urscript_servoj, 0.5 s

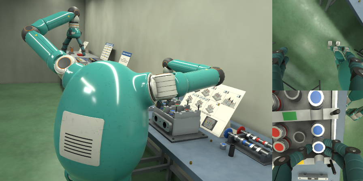R joints 89 59 -67 108 96 -93 -67, 430 -156 1007, 0 0 -100, -71 71 0, 22, tips 0 -20 145, 12 20 147, -12 20 147. L joints 147 100 -106 95 -62 115 -65, 337 429 1256, 0 0 -100, 0 -100 0, 126, tips 0 75 145, 12 -74 147, -12 -74 147. Torso joints 483. Base. Camera -881 -451 1400, 91 33 -24, 36 -93 7
servoj([1.5549, 1.0311, -1.1621, 1.8843, 1.6753, -1.6249, -1.1653]) # right
rq_move(210) # right
set_thumb([0.000, -0.020, 0.145]) # right
set_index([0.012, 0.020, 0.147]) # right
set_middle([-0.012, 0.020, 0.147]) # right
servoj([2.5597, 1.7382, -1.8553, 1.6504, -1.0860, 2.0129, -1.1323]) # left
rq_move(0) # left
set_thumb([0.000, 0.075, 0.145]) # left
set_index([0.012, -0.074, 0.147]) # left
set_middle([-0.012, -0.074, 0.147]) # left
set_torso([0.483])
set_base([0.000, 0.000, 0.0000])

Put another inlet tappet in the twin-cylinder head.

servoj([1.5391, 1.0259, -1.1692, 1.8850, 1.6579, -1.6125, -1.1658]) # right
rq_move(239) # right
set_thumb([0.000, -0.014, 0.143]) # right
set_index([0.012, 0.016, 0.146]) # right
set_middle([-0.012, 0.015, 0.146]) # right
